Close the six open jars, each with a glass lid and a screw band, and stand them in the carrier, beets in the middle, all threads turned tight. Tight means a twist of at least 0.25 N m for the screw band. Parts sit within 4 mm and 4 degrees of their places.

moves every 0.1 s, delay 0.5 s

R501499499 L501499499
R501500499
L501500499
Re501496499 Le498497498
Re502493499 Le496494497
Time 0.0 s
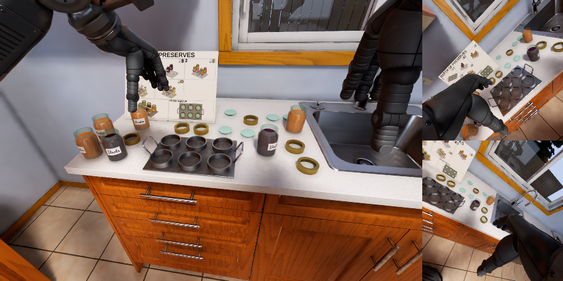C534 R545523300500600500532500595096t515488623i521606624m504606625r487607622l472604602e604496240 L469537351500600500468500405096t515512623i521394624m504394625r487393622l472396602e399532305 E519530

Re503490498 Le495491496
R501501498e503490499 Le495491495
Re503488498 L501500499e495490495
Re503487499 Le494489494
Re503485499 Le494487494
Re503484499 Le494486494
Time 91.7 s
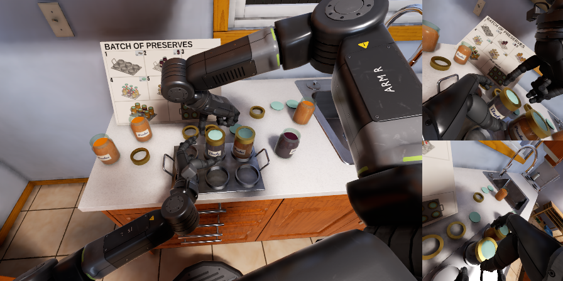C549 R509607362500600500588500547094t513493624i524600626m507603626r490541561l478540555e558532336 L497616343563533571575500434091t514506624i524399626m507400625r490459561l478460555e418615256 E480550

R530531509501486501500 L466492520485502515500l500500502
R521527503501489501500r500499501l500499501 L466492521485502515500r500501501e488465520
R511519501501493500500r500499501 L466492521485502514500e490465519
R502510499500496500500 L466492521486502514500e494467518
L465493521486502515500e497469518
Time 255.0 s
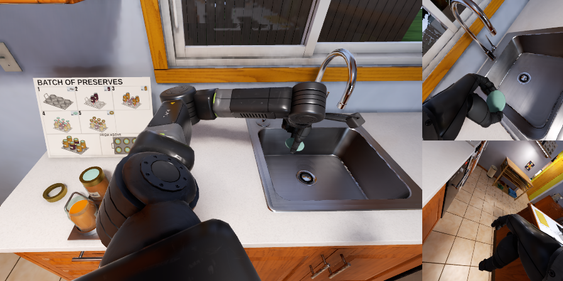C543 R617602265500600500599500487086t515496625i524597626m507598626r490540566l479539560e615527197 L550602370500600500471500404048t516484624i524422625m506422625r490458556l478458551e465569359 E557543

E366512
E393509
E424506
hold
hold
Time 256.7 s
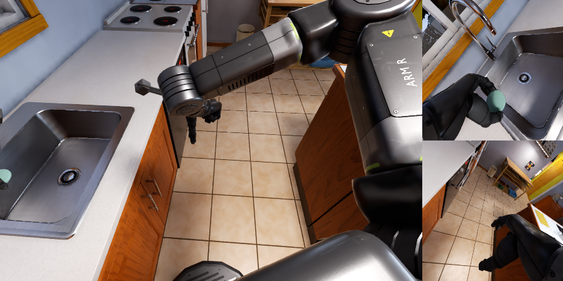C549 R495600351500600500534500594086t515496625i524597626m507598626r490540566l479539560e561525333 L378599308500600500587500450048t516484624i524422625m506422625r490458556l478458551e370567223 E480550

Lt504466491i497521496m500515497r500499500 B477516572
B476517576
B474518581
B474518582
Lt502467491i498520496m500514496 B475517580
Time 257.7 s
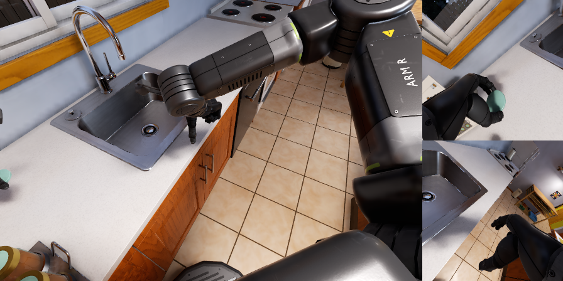C549 R496600351500600500534500594086t515496625i524597626m507598626r490540566l479539560e562525334 L378600308500600500587500450048t517485624i524421625m506422626r490457556l478458551e371567223 E480550

B491507531
Li497519496m500513496 B494505519
B498503508
B499504509
Lt502467491i498520496m500514496 B499507520
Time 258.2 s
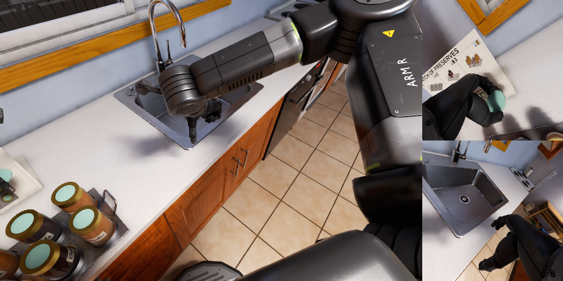C549 R496600351500600500534500594086t515496625i524597626m507598626r490540566l479539560e562525335 L378599308500600500587500450048t516485624i524421625m506422626r490457556l478458551e370567224 E480550

Lt502466491 B498512534
B497517546
B495522557
B494525566
B493528573
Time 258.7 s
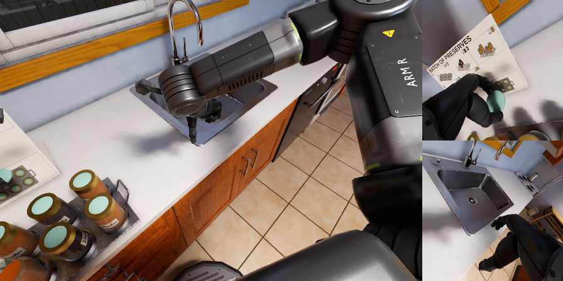C549 R495600351500600500535500594086t515496625i524597626m507598626r490540566l479539560e560525333 L378599308500600500587500450048t516485624i523421625m506422625r490457556l478458551e369567223 E480550

B493529577
B492530581
B493530581
B493530581
B493528576
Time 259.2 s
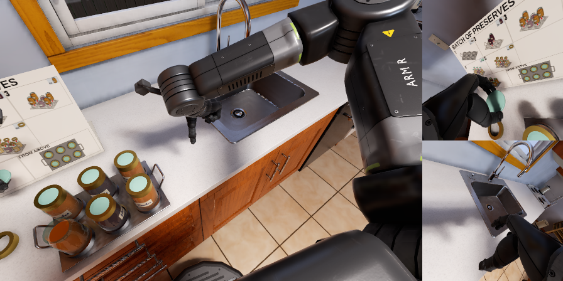C549 R495600350500600500534500594086t515496625i524597626m507598626r490540566l479539560e561525334 L378600307500600500587500450048t516485624i523421625m506422625r490457556l478458551e370567223 E480550

B493526571
B494524562
B496521554
B497516542
B498511532
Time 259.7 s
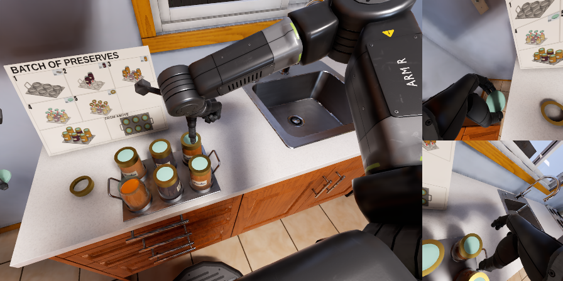C549 R496600350500600500534500594086t515496625i524597626m507598626r490540566l479539560e561525334 L378600307500600500587500450048t516485624i523421625m506422625r490457556l478458551e371567223 E480550

B499506518
hold
hold
hold
hold
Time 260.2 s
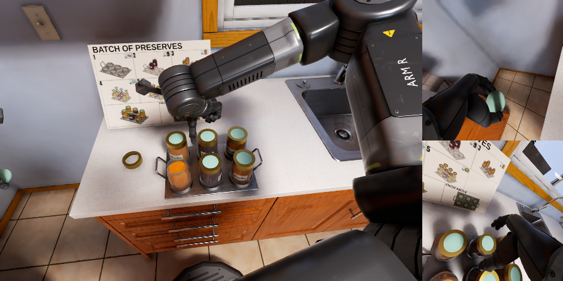C549 R496600351501600500534500594086t515496625i524597626m507598626r490540566l479539560e562525334 L378600308500600500587500450048t516485624i523421625m506422625r490457556l478458551e371567224 E480550

Lt501467491
hold
hold
hold
hold
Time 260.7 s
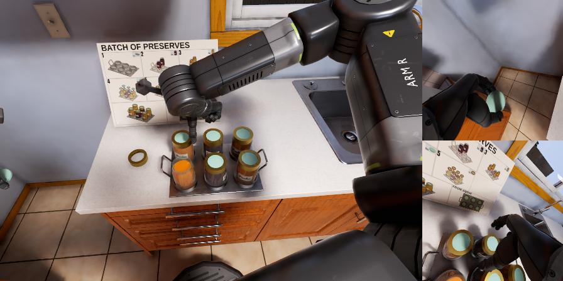C549 R495600351500600500534500594086t515496625i524597626m507598626r490540566l479539560e561525334 L378599308500600500587500450048t516485624i523421625m506422625r490457556l478458551e370567223 E480550

R509497501t500497500i500503500m500503500 L510498501500501500500
R517495502 L520499503500503500500
R529492505 L535499505500505500500
R539490507 L547499508500507500500
R547487508e549496487 L556499510500508500500
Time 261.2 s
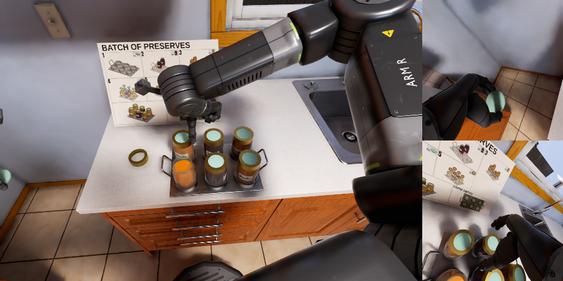C549 R495600351500600500534500594086t515496625i524597626m507598626r490540566l479539560e561525334 L378600308500600500587500450048t514485624i523421625m506422625r490457556l478458551e370567223 E480550

R551486509e552497482 L559500510500508501500
R552486509e554500478 L560500510500508500500e513507540
R551487509500500500500e552504476 L559500510500508500500e513495543
R544487508 L558499510500508500500e513483544
R538489507 L559500510500508500500e517480547
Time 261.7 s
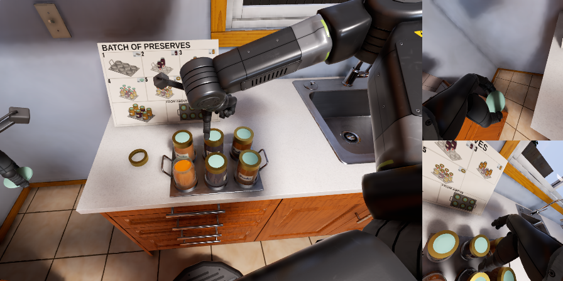C549 R510596354500600500534500594092t515493625i524600626m507601626r490540566l479539560e577524331 L395600311500600500582500443048t514485624i523421625m506422625r490457556l478458551e373571233 E480550

R527492504 L558501510500507500500e521476548
R519494502 L558501510500508499500e523472546
R509496501 L558500509500508499500e529470546
L558500509500508499500e534468545
L558500509500508500500e538466543
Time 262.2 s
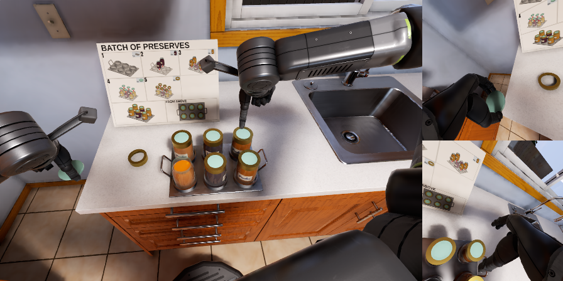C549 R532590358499600500534500594092t515493625i524600626m507601626r490540566l479539560e600526320 L423600316499600500574500432048t514485624i523421625m506422625r490457556l478458551e379569254 E480550

Re498499501 L558500510500508500500t504467491e542461540
L559501509500508500500e546461536
L556502509500508499500e548471530
L551504508500508499500e544486524
L542506506500508499500
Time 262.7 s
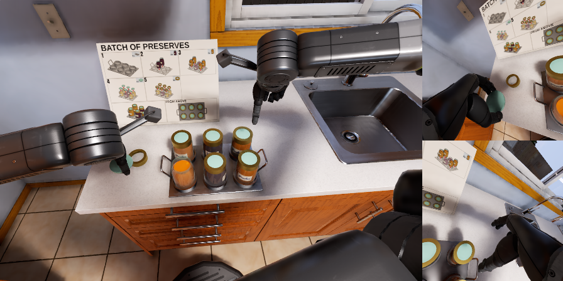C549 R537589359500600500534500594092t515493625i524600626m507601626r490540566l479539560e604527316 L452601322500600500564500423048t514485624i523421625m506422625r490457556l478458551e393554277 E480550

L528508503500506500500
L515508502
L506505500
L501502499501501499500
hold
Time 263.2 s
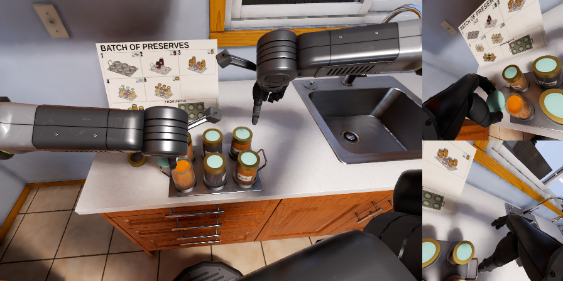C549 R537589359500600500534500594092t515493625i524600626m507601626r490540566l479539560e604527316 L476603326499600500554500416048t515485624i523421625m506422625r490457556l478458551e411542289 E480550

L499499499
hold
hold
hold
R498498498 L498499498
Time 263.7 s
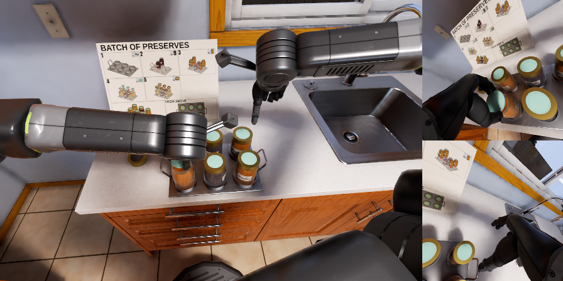C549 R537589359500600500534500594092t515493625i524600626m507601626r490540566l479539560e604527316 L483606327500600500550500413048t515485624i523421625m506422625r490457556l478458551e418545293 E480550

hold
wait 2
R499499499
hold
hold
Lt502466491i499520496
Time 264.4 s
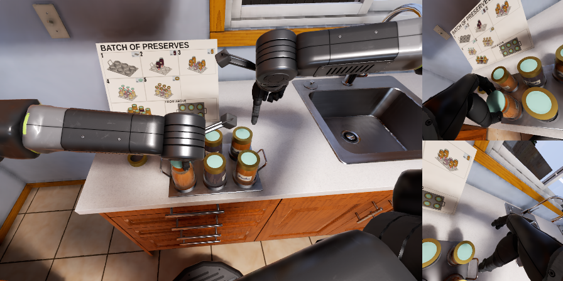C549 R536589359500600500534500594092t515493625i524600626m507601626r490540566l479539560e604527316 L482606327500600500550500413048t515485624i523421625m506422625r490457556l478458551e418545293 E480550

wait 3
L498502499
L498505499t502468492
L498508498499500500500
L499508498
L499507499
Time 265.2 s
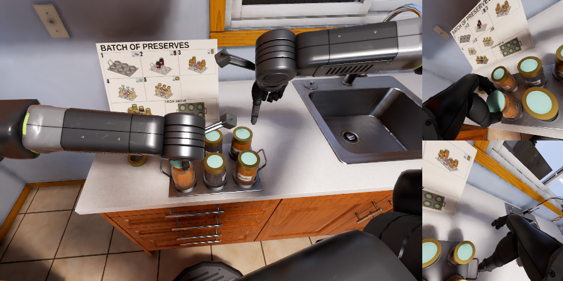C549 R536589359500600500534500594092t515493625i524600626m507601626r490540566l479539560e603527317 L482606327500600500550500413048t515485624i524422625m506422625r490457556l478458551e418545293 E480550

L500506499
L500504499
L500503498t504468492i497519496m500514497
hold
L499500498
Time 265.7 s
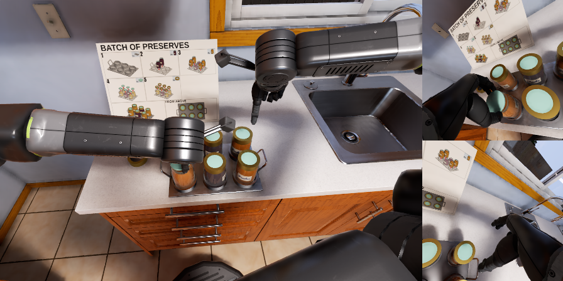C549 R536589359500600500534500594092t515493625i524600626m507601626r490540566l479539560e603527317 L482609327500600499550499413048t514485624i524422625m506422625r490457556l478458551e418547293 E480550

hold
hold
R491500498500497500500 Lt502483498i499510499m500507499
R482502496500493500500 L499499499t499500500i500501500m500501500
R469505495500488500500 Lt500501500i500499500m500499500
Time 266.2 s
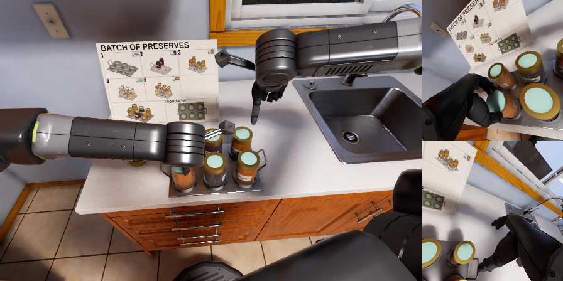C549 R536589359500600500534500594092t515493625i524600626m507601626r490540566l479539560e603527317 L482611327500600499550500413048t515485624i524422625m506422625r490457556l478458551e418548293 E480550

R459506494500484500500 Lt500501500i500498500m500498500
R453507494501481500500e471496517 L499500498502498498500t500501500i500498500m500498500
R451507494501480500500e470495516 L499502498503496495500t500502500i500497500m500497500
R450508494500480500500e468497516 L498503497506493491500t500508500i500492500m500492500r500502503l500501503
R450508494500480500500e468500515 L497504497508491488500t501513500i500488500m500488500r500503504
